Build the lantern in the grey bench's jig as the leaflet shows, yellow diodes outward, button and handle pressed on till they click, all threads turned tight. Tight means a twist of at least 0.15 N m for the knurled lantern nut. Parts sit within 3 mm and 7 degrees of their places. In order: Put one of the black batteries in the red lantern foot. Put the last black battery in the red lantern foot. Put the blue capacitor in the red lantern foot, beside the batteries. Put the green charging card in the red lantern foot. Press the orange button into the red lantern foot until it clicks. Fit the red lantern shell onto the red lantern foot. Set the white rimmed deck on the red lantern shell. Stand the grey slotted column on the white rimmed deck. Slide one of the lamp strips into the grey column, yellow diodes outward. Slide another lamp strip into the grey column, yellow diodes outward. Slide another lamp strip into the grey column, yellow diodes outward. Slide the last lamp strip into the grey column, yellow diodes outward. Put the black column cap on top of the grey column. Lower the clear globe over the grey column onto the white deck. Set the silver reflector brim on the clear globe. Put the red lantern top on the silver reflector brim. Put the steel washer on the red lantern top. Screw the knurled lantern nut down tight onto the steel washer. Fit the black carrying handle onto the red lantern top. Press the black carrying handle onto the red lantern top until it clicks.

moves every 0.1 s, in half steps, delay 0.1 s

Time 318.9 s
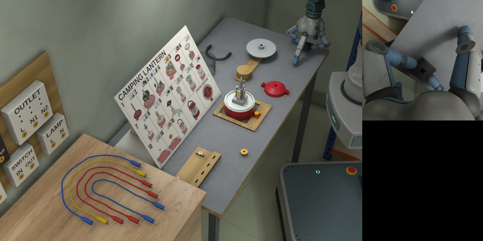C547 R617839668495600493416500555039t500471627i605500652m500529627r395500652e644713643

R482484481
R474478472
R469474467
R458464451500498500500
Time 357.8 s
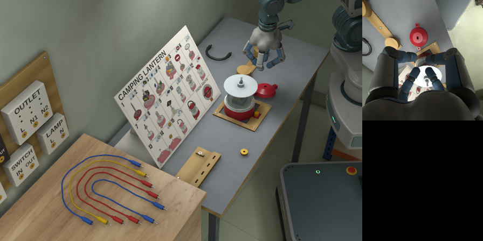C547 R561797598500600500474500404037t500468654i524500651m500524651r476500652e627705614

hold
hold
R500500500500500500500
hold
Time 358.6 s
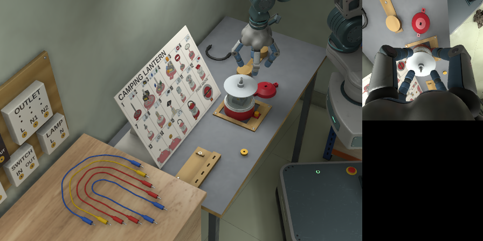C547 R555792594500600500495500400068t500456658i544500657m500544657r456500658e622706612

R515496515500512500500t500487500i513500500m500513500r487500500
R530496531500524500500t500477500i523500500m500523500r477500500
R546510548500546500500
R554528559500566500500
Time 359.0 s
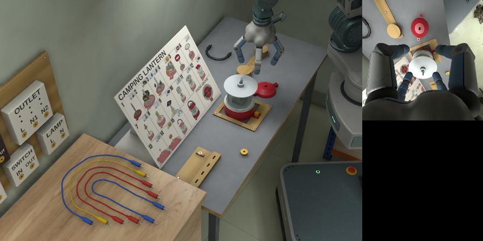C547 R559792598500600500482500402098t500441658i558500658m500558658r442500658e625705614

R549552556500578498500
R539570544500580498500
R528582529500576498500
R518586519500568500500m500501500
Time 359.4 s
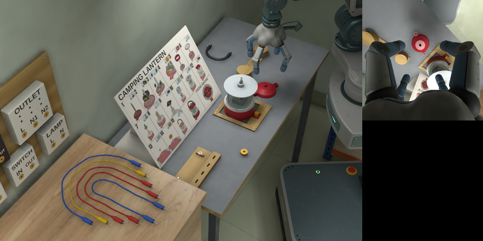C547 R569804608501600500433500426114t500434658i566500658m500566657r434500658e632705616

R510590510500550500500
R505590505500532500500
R502570502500516500500
R500546500500506502500
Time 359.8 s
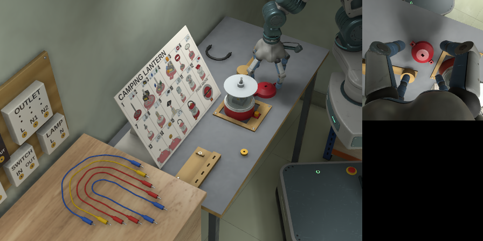C547 R571822611501600500412501452114t500433658i566500657m500567657r434500658e623707616

R500522500
hold
hold
hold
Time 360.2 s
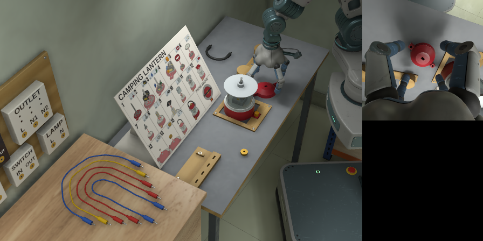C547 R571827611500600500412500453114t500433658i566500658m500567657r434500658e619708615

hold
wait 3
R500514498
R500528498e482516499
R498540498
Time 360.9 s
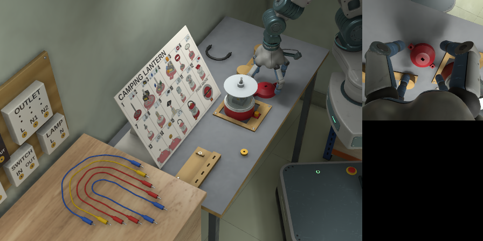C547 R571828610500600500412500453114t500433658i566500658m500567657r434500658e618708615

R500542500
R500536500
R500524500
hold
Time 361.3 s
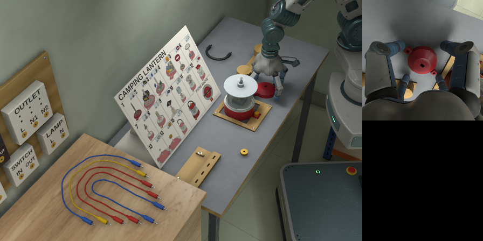C547 R571836610501600500412500453114t500433658i566500658m500567657r434500658e612712615

R500502500
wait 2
Rt500509500m500489500
hold
R500500500500498500500m500489500
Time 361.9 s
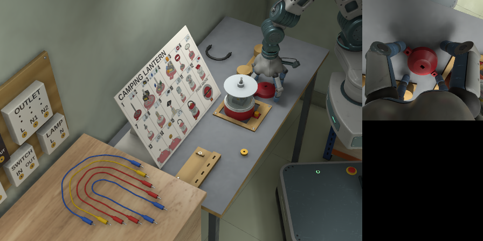C547 R571837610500600500412500453106t500437658i566500657m500563658r434500658e611712615

Rt500506500m500490500
Rt500509499m500489500
Rt500513498
Rt500514498
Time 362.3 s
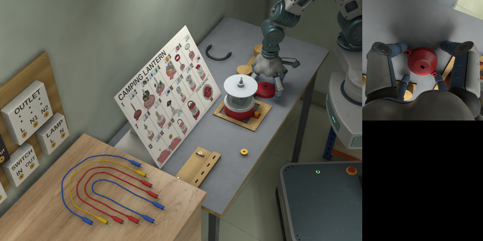C547 R571837610500600500412500452103t500439658i566500658m500562658r434500658e611712615

Rt500516498
Rm500489500
hold
hold
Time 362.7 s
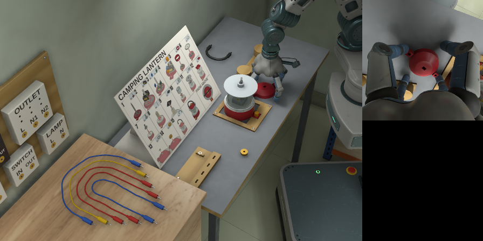C547 R571837610500600500412500452103t500445657i566500658m500566658r434500658e611712615

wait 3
R500496500
R498492500
R500486500
R500484500
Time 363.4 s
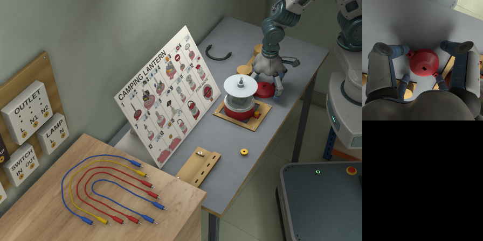C547 R571836610500600500412500452103t500445657i566500658m500567658r434500658e612712615

R502480500
R500478500
R500486500
hold
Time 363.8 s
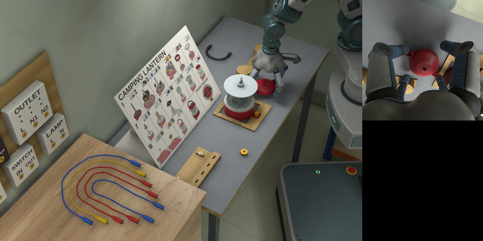C547 R571832610500600500412500452103t500446657i566500658m500567658r434500658e615710615

R500500500
hold
hold
R500480500
R500460500
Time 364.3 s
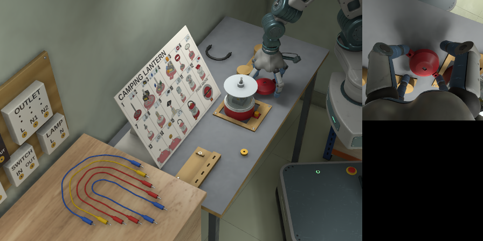C547 R571832610500600500412500452103t500446657i566500658m500567658r434500658e616710615

R500442500500498500500
R498432498500496500500
R495422495500490500500
R492416491500484500500
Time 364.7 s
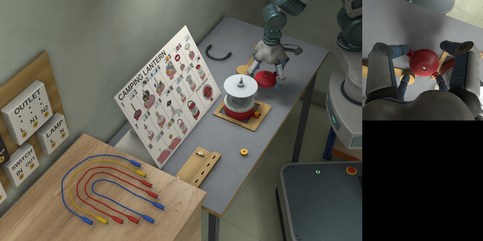C547 R571820610500600500413500451103t500446657i566500658m500567658r434500658e624707616

R485408487500476500500
R476400480500472500500
R463398468498468500500
R448404453498464500500
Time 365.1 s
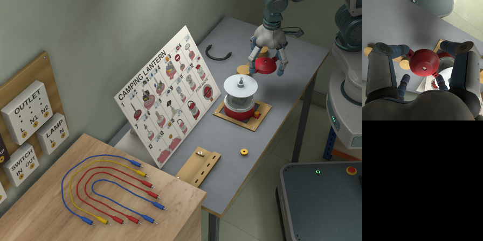C547 R568801608499600500421499438103t500446657i566500657m500567658r434500658e633705616

R429430434500464500500
R416464422500466500500
R416508424500470500500
R431540438498476500500
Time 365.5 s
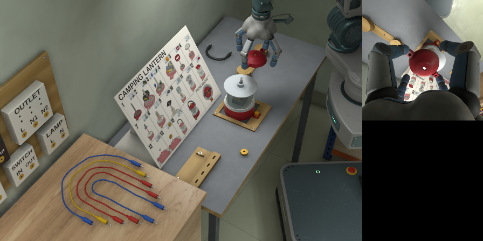C547 R554786595499600499439498421103t500446657i566500657m500567658r434500658e623705613

R461550465498486500500
R485542487498494502500
R500524498
hold
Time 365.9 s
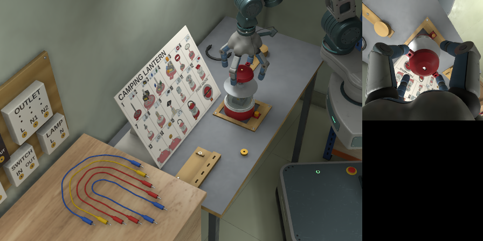C547 R545794587500600498449498414103t500446657i566500657m500567658r434500658e611707608

R500502500500500500500
R500500500
hold
hold
hold
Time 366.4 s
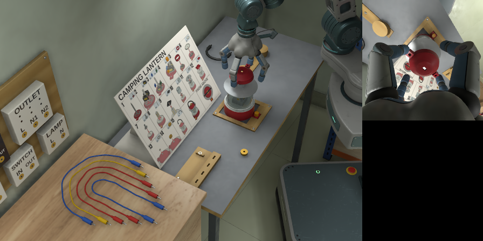C547 R545796587499600498449498414103t500446657i566500657m500567658r434500658e611707608

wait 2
R500504500500498500500
R500506500
hold
R500502500
R500504500
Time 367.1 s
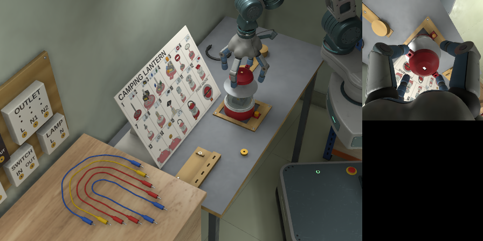C547 R545796587499600498450498413103t500446657i566500657m500567658r434500658e611707608

R500510500
R500518500
R500524500500500502500
R500520500
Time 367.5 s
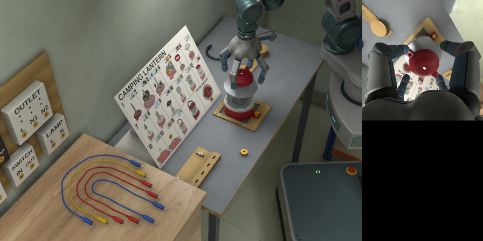C547 R545799587499600498450498413103t500446657i566500657m500567658r434500658e610707608

R500514500
R500508500e500508502
R500506500
R502504502
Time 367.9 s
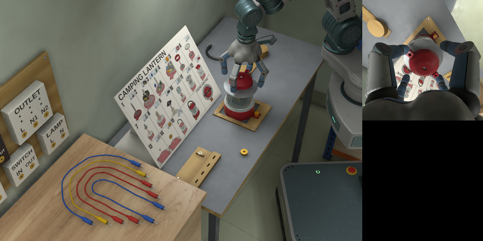C547 R545802587499600498450497413103t500446657i566500657m500567658r434500658e609708608

R500506500
hold
hold
hold
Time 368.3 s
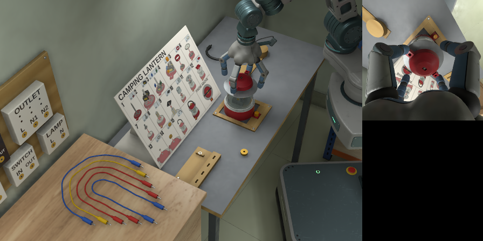C547 R545803587498600498450497413103t500446657i566500657m500567658r434500658e609709608

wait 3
R500506500
R500510500500500498500
R500512500
R500510500
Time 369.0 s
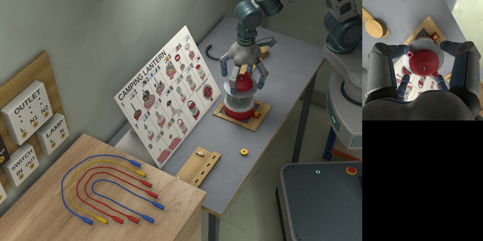C547 R545804587499600498450498413103t500446657i566500657m500567658r434500658e609709608

R500510500
R500508500
R500508500
R500508500
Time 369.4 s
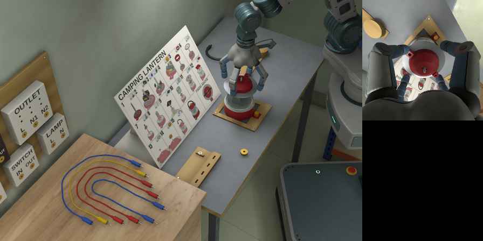C547 R545806587499600498450498413103t500446657i566500657m500567658r434500658e608710608

hold
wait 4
Rt500489500m500507500
Rt500483499m500509499
Rt500481499m500511498
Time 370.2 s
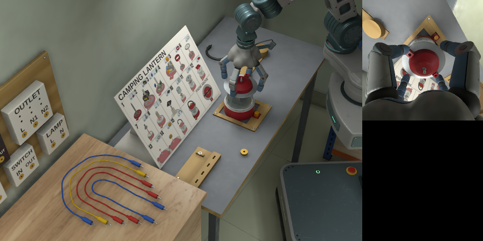C547 R545807587499600498450498413104t500445657i566500657m500568658r434500658e607710608

Rt500493500m500507499
R500500500t500505501m500501500
Rt500509501m500498501
Rt500507501
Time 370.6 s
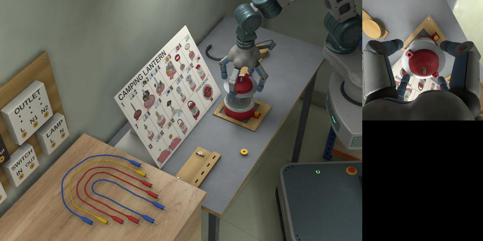C547 R545807587499600498450498413128t500431657i566500657m500577657r434500658e607710607

hold
hold
R500482500t500501500
R500466500
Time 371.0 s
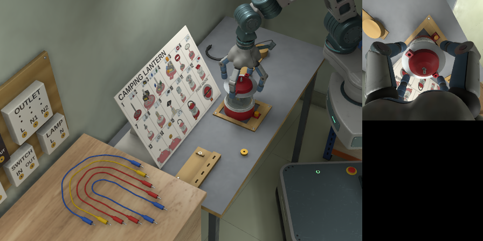C547 R545807587499600498450498413119t500437658i566500657m500575658r434500658e607710607

R500462500
R500470500
R500484500
hold
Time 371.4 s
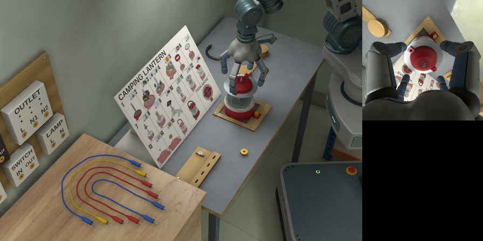C547 R545800587499600498450498413118t500438657i566500657m500575658r434500658e610708608

hold
Ri501500500r499500500
Rt500495501i508500500m500503500r492500500
Rt500485502i526500498m500509501r474500498
Rt500477501i545500489m500515500r455500489
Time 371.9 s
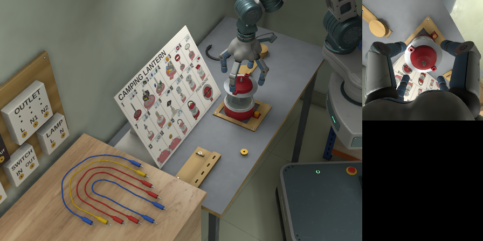C547 R545800587499600498450498413122t500435658i570500658m500576658r430500658e610708608

Rt500478500i547500483m500515500r455500484
Rt500484498i532500485m500511499r469500485
Rt500490498i515500490r484500490
Rt500495499i508500493r492500494
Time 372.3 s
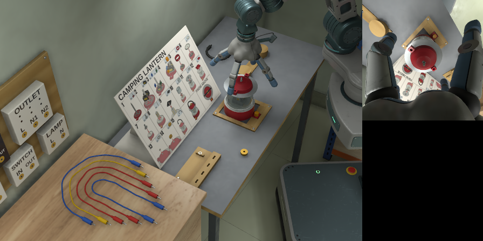C547 R545800587499600498450498413160t500410658i618500643m500593658r384500644e610708608

Rr494500495
R497498496t500506500m500494500
R488498482500508500500t500512500m500488500
R475496462500518500500t500512500m500488500
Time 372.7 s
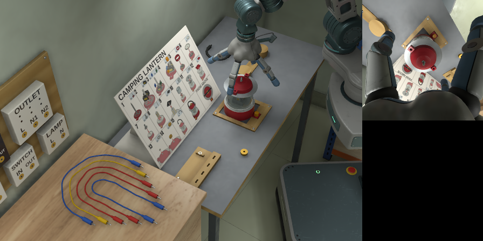C547 R544800586499600498449498414160t500410658i623500638m500591658r377500639e610708608

R455492435500536500500t500511500m500489500
R439492414500554500500t500512500m500489500
R432502399502568500500t500511500m500489500
R430516397502576500500t500511500m500489500
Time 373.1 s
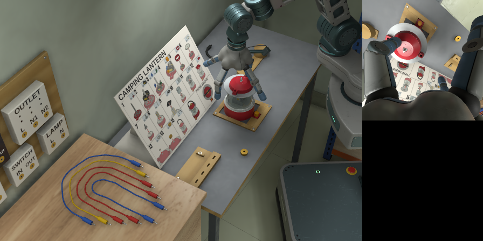C547 R534798572499600498426498433132t500426658i624500638m500577658r376500638e600710601

R435534402500580500500t500511500m500489500
R438550410500580500500t500511500m500489500e424546433
R441568415500582500500t500511500m500489500
R444578421498580502500t500512500m500489500
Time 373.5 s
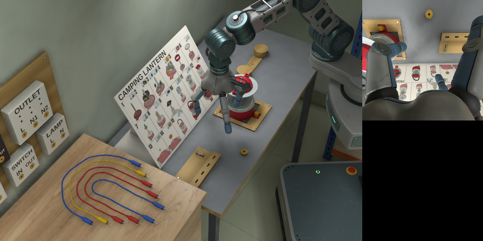C547 R521806552500600501401500485106t500439658i624500638m500564658r376500638e583718586

R447586425498576502500t500512500m500489500
R452586432498570500500t500512496m500488500
R461576446498554500500t500512484m500488496
R473562462498538502500t500511478m500488487
